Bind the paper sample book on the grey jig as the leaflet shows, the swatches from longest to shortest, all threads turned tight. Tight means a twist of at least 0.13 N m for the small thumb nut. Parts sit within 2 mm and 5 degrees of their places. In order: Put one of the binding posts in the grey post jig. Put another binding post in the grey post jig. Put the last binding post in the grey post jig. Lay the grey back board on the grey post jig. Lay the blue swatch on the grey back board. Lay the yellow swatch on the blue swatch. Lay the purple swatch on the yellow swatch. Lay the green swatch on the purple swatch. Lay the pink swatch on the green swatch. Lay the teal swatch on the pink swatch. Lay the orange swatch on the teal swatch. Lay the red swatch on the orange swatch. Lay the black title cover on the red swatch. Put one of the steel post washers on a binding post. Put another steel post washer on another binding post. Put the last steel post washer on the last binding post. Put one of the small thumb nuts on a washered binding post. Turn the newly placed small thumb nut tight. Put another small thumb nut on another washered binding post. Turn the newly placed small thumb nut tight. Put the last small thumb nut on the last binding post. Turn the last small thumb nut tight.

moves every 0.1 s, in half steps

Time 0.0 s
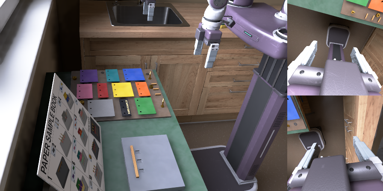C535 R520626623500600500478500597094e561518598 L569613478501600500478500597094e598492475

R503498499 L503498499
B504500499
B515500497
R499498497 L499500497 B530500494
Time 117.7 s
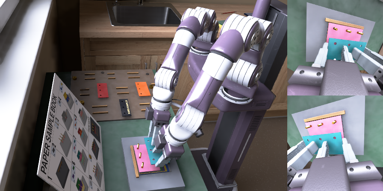C535 R524667420491596474483524595039e557581492 L527667401475595520483475595039e574563428

R461498489496500503500 L462502503503500504500
R465500489496500503500 L467502503
R473500491 L475502505
R484500492 L485504508
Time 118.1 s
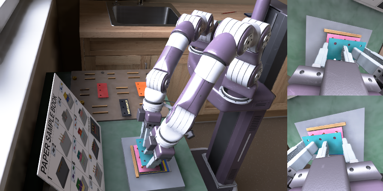C535 R517668419490596474483524596039e553586491 L520668400474594520483475595039e570566426

R490500493 L492504507
R497500494 L496506507
R498500495 L500506509
R498502495 L502506510
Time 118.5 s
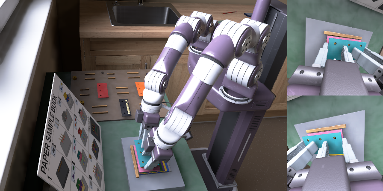C535 R516669419490596474483524596038e553588491 L519669400474594520483475595039e569567426

R499502493 L502506510
R501498494495500502500
hold
hold
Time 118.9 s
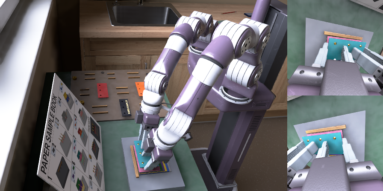C535 R516670419490596473483525595039e552589491 L519670400474594520483475595039e569568426

R502502496 L502508510
R501510494 L502516510
R501512494 L503516508
R503508495 L504514509
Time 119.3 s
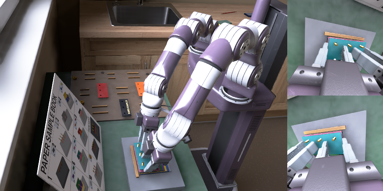C535 R516673419490596473483525595038e552590491 L519673400474594520483475595039e568569425

R502502496 L503508511
hold
hold
hold
R501496498 L503500506
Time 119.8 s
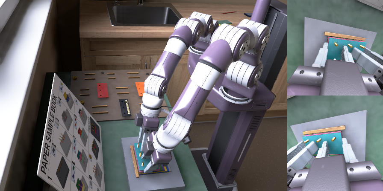C535 R516673419490596473483525595038e552590491 L519674400474594520483475595038e568570425

R500496500 L504500502
R500494504 L505498498
R499492511 L505494496
R498484512 L503484495
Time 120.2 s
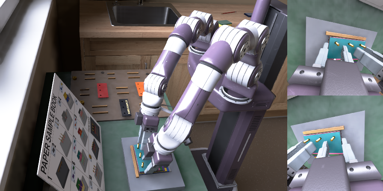C535 R515672420489595472483526595037e552589491 L519673399474594521483474595037e568570424

R499472511 L502474496
R502460514 L503458504
R501448521500500500494 L502448514
R501458546 L503458542501502498500
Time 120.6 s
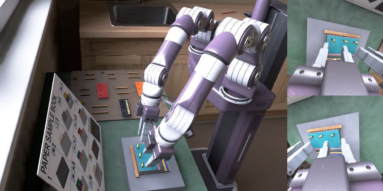C535 R515664424489595471483527595031e553581494 L519665400474594521483474595037e570565426

R502476571501500498500 L501478568
R501494590 L501494590502500496500
R500504604499500497500 L502504600500500496500
R502510609500498496500 L504510606500502496500
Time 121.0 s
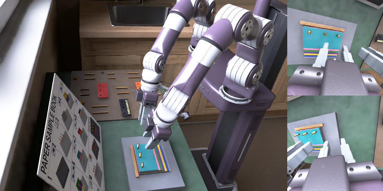C535 R515663443491595470483528595031e553568505 L520664420477595521483475595037e571560436

R502510609 L501510606502502496500
R500512608 L501510606504502497500
R501512606502500496500 L502510605502502496500
R500510608 L502508605502502496500
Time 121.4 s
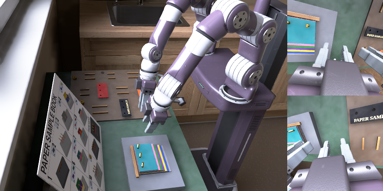C535 R515666466493595471483528594031e552561516 L520667442480596521483475595037e571557447

R499510610 L501510606503500495500
R501512611501500498500 L503510607
R500512608502500496500 L503510607504502497500
R500512608502500496500 L501510606504502497500
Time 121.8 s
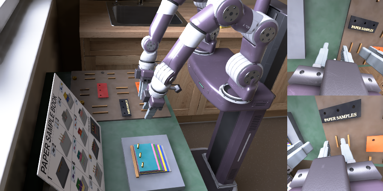C535 R515668489494595470483528594031e551557528 L521669464483596522483475595037e569556457

R502512609502498496500 L500510608502502496500
R502512609 L500508608502502496500
R500512608501500498500 L501508606505502496500
R501512606499500497500 L500510604
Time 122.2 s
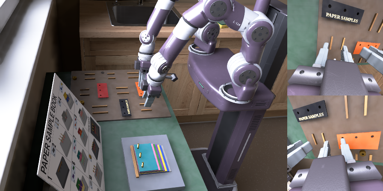C535 R515671512496595470483529594031e551557541 L521672487486596523483475595037e566557468

R503512603502500496500 L501510602504500497500
R501512599502500496500 L502508600504500497500
R501512593 L501506593504502497500
R501508572 L501504572504502497500
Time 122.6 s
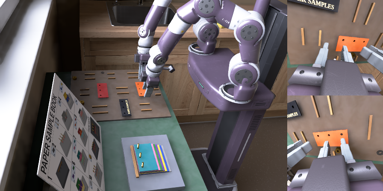C535 R515673532498595469483530594031e550558553 L521674507489597523483475595037e562559479

R501504546503500499500 L500502547
R500502522 L500500522
hold
hold
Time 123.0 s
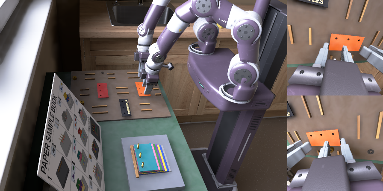C535 R515674537499595470483530594031e549558556 L521675511489596524483474595037e562560483

hold
R504506497 L502506501500500500500
R503514495 L501514503
R502522492 L499522506
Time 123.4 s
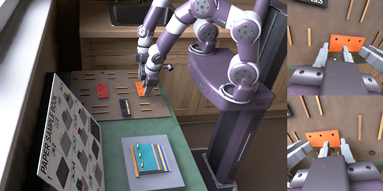C535 R515676536499595470483529594031e549559555 L521677512489596524483474595037e561561483

R505526491 L501526507
R505524491499498502500 L502524505
R504516493 L502516505
R503508495 L502508505
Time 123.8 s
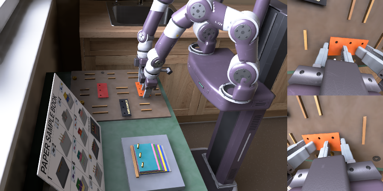C535 R516681534499595470482530594031e547563554 L521682513489596524483474595037e559565485

L500502504
R503498495 L501500503
L501498503
R503496495 L501496503
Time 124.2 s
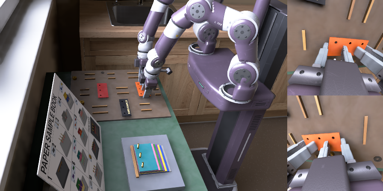C535 R516681534498595470482529594032e547564554 L521682514489596524483474595038e558566485

R503492495 L501490503
R502480492 L501478498
R504468484 L503466490
R509466457 L505466464
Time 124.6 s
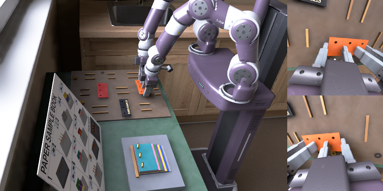C535 R516677532498595470483529594032e548561553 L521677512489596524483474595038e560563484

R513472428 L511472436
R515480406 L514480413
R515484393498500499500 L513486401
R515486388498500499500 L514490395
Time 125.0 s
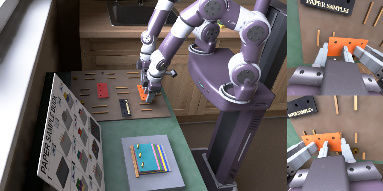C535 R518673512498596471483528594032e551558544 L523674492489596525483474595038e564559473

R517488389 L516490396
R517488389 L516490396
R517486389 L517490398
R515486388 L517490398
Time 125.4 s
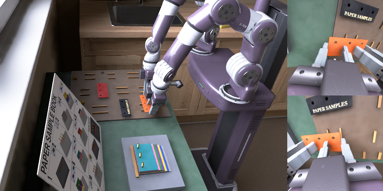C535 R521671489498596472483528595032e552557531 L526671470489596525483473595038e568557461

R514486390 L517492398497500501500
R515486388 L515492397
R515486388 L517490398
R515486388 L517490396
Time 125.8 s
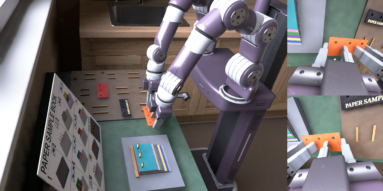C535 R524669466498596472483527595032e553559518 L529670447489596525483474595038e571557450

R515484388 L517490398
R514484386 L517490396
R514486386 L517490396
R515486384 L517492396
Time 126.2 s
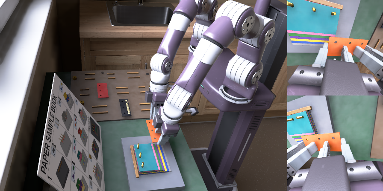C535 R527667443498596472483527595032e556565506 L532667423488596524483474595038e573558439

R514486390 L516492403
R511488400496500500500 L514492413
R506490413 L509494426
R496496442 L501500455
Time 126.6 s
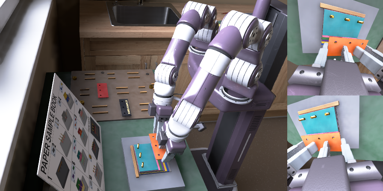C535 R529665424498596473483527595032e557576495 L533666404488596524483474595038e573561429

R489500469 L491504482
R487500486 L491504500
R489498494 L495504506
L498502508
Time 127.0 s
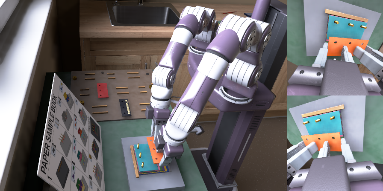C535 R527666422499596472483528595032e556580493 L531667402489597523483475595038e572563426

hold
hold
hold
R489498494 L492502507
R477498493 L481502506
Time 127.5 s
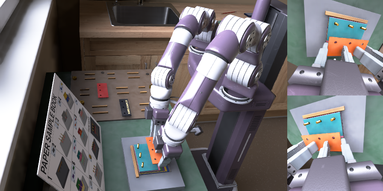C535 R525666421498596472483528595033e555581493 L530667402489597523483475595039e571564426

R466500492 L469504504
R460500491 L462504503
R464500491 L467504503
R472502492 L475504505
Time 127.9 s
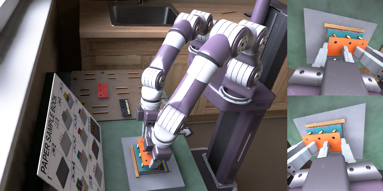C535 R518667420499596472483528595033e551586493 L522669401489597523483475595039e567567425

R481502493 L486506506
R489502494 L492506507
R493502496 L496506507
R496504498 L500508509
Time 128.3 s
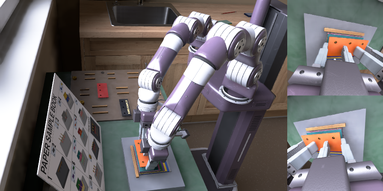C535 R516669420499596472483528595032e550589492 L520670400489597523483475595038e565569424

R499502497 L502508510
R499500497
L502502510
R499498497
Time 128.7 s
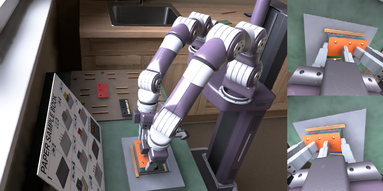C535 R516670420498596472483528595033e550590492 L520671400488597523483475595039e565569424

hold
hold
R501502498 L503506511
R501508498 L503512511
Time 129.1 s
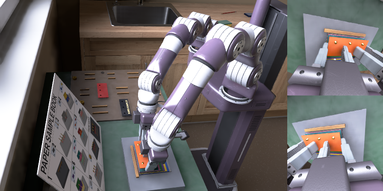C535 R516671420498596472483528595033e550590492 L520672400488597523483475595039e564570424

R499510497 L503514511
R499508497 L502512510
hold
hold
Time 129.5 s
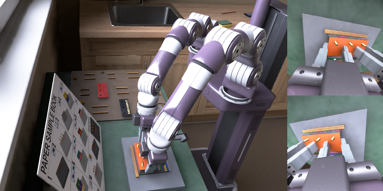C535 R516673420498596472483528595033e550591492 L520674400489597523483475595039e564571423

hold
R500496500 L503500506
R498496504 L504500505
R496496507 L504500500
R497492510 L504496497
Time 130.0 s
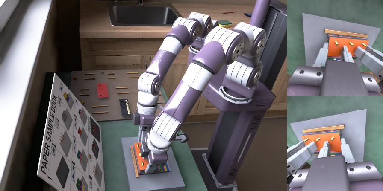C535 R516672420498596471483528594031e550590492 L520674400489596524483474595037e564571423

R497482510 L505484496
R498470508 L503470499
R497456514 L499456506
R493448523499500502506 L494448520
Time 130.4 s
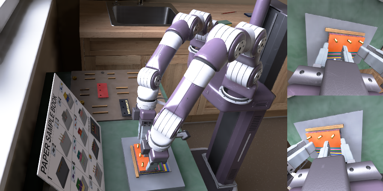C535 R515667422498595470483529594031e550585494 L520668400489596524483474595037e565568424

R481462546 L482460543499500502500
R470482570501500503500 L470480568
R462498586e491474522 L461496584501500503500e481482537
R459506592501502503500e478462543 L458504591500498504500e486492518
